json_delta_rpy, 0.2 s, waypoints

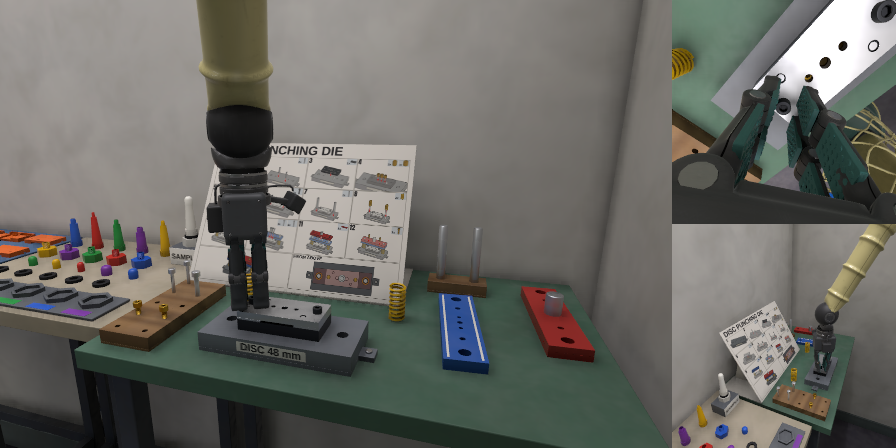R 559 -260 874, -1 0 -100, -96 -27 1, 19. Base. Camera 21 -428 1114, 97 8 -24, 8 -100 0

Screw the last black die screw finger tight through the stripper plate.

{"arm": {"position": {"x": 0.8, "y": 0.1, "z": -0.3}, "rotation": {"roll": 0.5, "pitch": -0.5, "yaw": 29.0}, "grip": 0.16}}
